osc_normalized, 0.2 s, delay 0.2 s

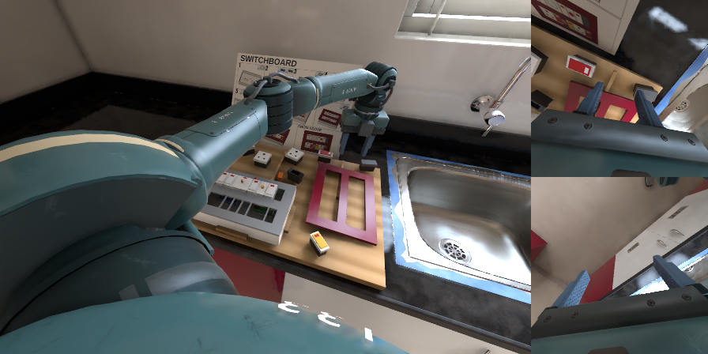R 389 -545 302, 0 0 -100, 0 100 0, 110. L 635 271 82, 0 0 -100, 65 -76 0, 55. Base. Head 47 43. Camera 84 62 469, 49 53 -69, 74 -68 0

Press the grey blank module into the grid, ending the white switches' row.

[0.000, 0.000, 0.000, 0.000, 0.000, 0.000, -1.00, 0.000, 0.000, 0.000, 0.000, 0.000, 0.000, 0.00, 0.085, -0.134, 0.002, 0.000, 0.000]
